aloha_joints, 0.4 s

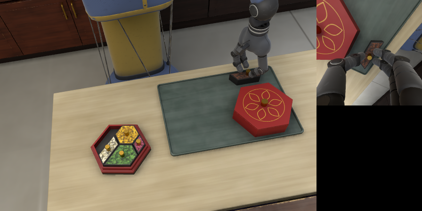R joints 112 -13 -107 91 -67 21 -9, 597 338 873, -1 0 -100, -91 -41 1, 20, tips 0 -22 177, 15 20 178, -15 21 179. Torso joints 572. Camera 1248 -72 1693, -58 7 -81, 22 97 -7
[1.951, -0.223, -1.868, 1.596, -1.173, 0.366, -0.153, 0.13, 0.000, -0.022, 0.177, 0.015, 0.020, 0.178, -0.015, 0.021, 0.179, 0.572]

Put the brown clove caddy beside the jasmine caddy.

[1.938, -0.226, -1.876, 1.596, -1.167, 0.353, -0.152, 0.13, 0.000, -0.023, 0.177, 0.015, 0.020, 0.178, -0.015, 0.022, 0.178, 0.572]
